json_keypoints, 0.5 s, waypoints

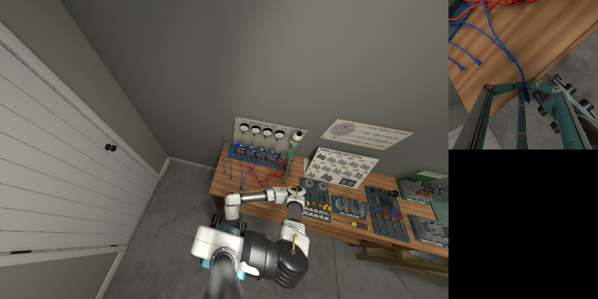R 297 -5 35, 44 -4 -90, -87 -27 -41, 2, tips 0 -5 200, 5 9 201, -8 0 200. Base. Camera 40 12 1184, 49 13 -86, 25 -97 0
{"arm": {"points": [244.9, -0.7, 142.4, 306.9, -1.9, 39.1, 287.5, -8.0, 30.0], "thumb": [0.0, -4.9, 200.3], "index": [5.2, 8.6, 200.9], "middle": [-7.7, -0.2, 199.8]}, "base": [0.0, 0.0, 0.000]}

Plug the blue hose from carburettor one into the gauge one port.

{"arm": {"points": [279.8, 0.4, 195.8, 359.0, 0.5, 100.2, 301.2, 0.5, 73.5], "thumb": [0.0, 22.4, 187.2], "index": [-28.1, -16.3, 181.8], "middle": [26.2, -15.1, 181.4]}}
